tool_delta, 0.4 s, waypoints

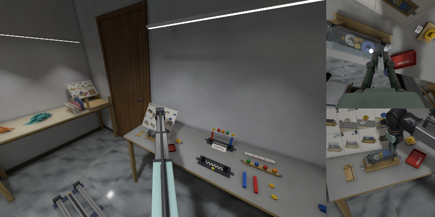R -28 663 929, 0 100 0, 98 0 -19, 13. Camera 771, 0 40 92, 100 0 0

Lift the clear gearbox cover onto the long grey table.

R500500488500500548500
